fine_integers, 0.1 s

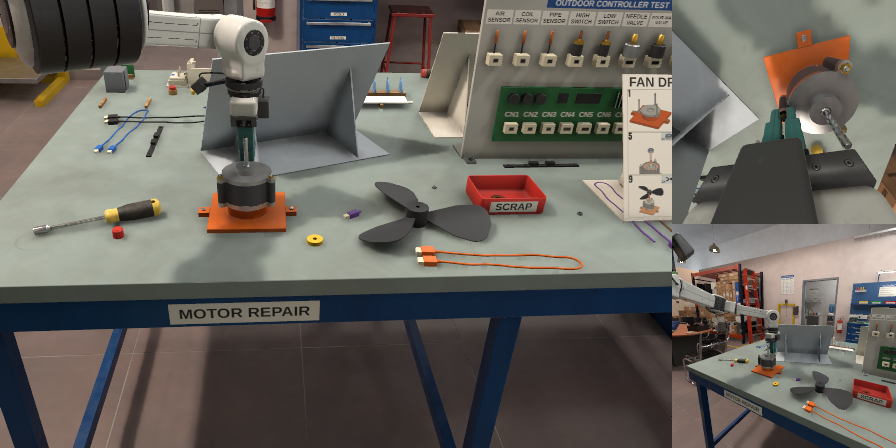R 864 -17 988, -1 -1 -100, -99 -17 1, 9. Base. Camera -211 -298 1479, 86 8 -51, 11 -99 4
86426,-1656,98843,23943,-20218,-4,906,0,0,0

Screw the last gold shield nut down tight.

86461,-1645,98810,20896,-23353,-23,1906,-12,5,0
